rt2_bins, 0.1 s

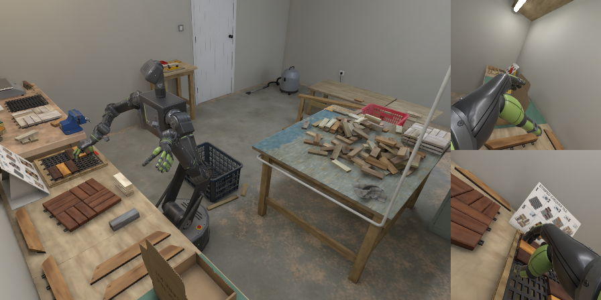R 480 -234 115, 34 -1 -94, 94 0 34, 60, tips 15 9 124, 24 84 126, 7 84 125, -10 40 66, -21 40 59. L 391 501 414, 92 20 -35, 8 -94 -34, 96, tips 15 12 123, 21 -106 124, 4 -106 125, -13 -107 122, -28 -104 102. Base. Camera 846 1437 1126, -58 -61 -54, -73 68 1

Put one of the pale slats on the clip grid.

0 123 149 128 128 133 128 94 128 128 128 128 128 128 128 128 128 128 128 128 128 128 128 128 128 128 128 128 128 0 128 128 128 128 128 128 128 128 128 128 128 128 128 128 128 128 128 128
